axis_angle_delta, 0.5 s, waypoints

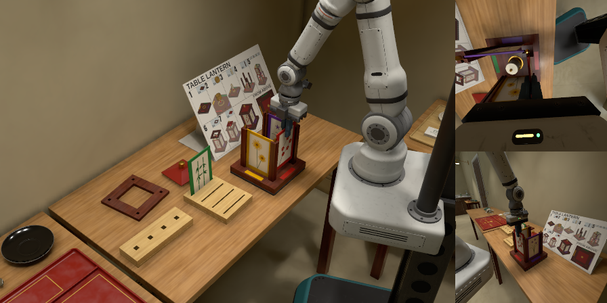R 354 -110 197, 0 0 -100, -92 40 0, 2. Base. Camera 150 1284 1193, 22 -76 -61, -96 -28 0

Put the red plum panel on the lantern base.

position: 0.0 0.0 -2.8; rotation: 0.71 0.70 0.05 0.8; gripper: 0.0
base: -0.1 0.0 0.1
